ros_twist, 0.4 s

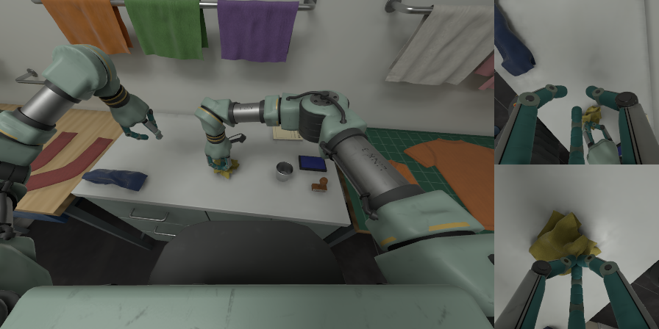R 495 99 462, 0 0 -100, -99 13 0, 1, tips 0 -9 147, 7 4 147, -7 4 147. L 532 323 598, 25 -4 -97, 97 -1 25, 34, tips 0 25 147, 22 -12 146, -22 -12 147. Base. Head 0 52. Camera 102 3 973, 62 0 -79, 0 -100 0

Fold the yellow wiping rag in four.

right_twist: {linear: {x: -0.004, y: 0.000, z: 0.092}, angular: {x: 0.00, y: 0.00, z: 0.00}}
right_gripper: {position: 0.010}
right_thumb: {thumb_x: 0.000, thumb_y: 0.000, thumb_z: 0.000}
right_index: {index_x: 0.000, index_y: 0.000, index_z: 0.000}
right_middle: {middle_x: 0.000, middle_y: 0.000, middle_z: 0.000}
left_twist: {linear: {x: 0.000, y: 0.000, z: 0.000}, angular: {x: 0.00, y: 0.00, z: 0.00}}
left_gripper: {position: 0.034}
left_thumb: {thumb_x: 0.000, thumb_y: 0.000, thumb_z: 0.000}
left_index: {index_x: 0.000, index_y: 0.000, index_z: 0.000}
left_middle: {middle_x: 0.000, middle_y: 0.000, middle_z: 0.000}
cmd_vel: {linear: {x: 0.000, y: 0.000}, angular: {z: 0.000}}
head: {pan: 0.00, tilt: 0.00}
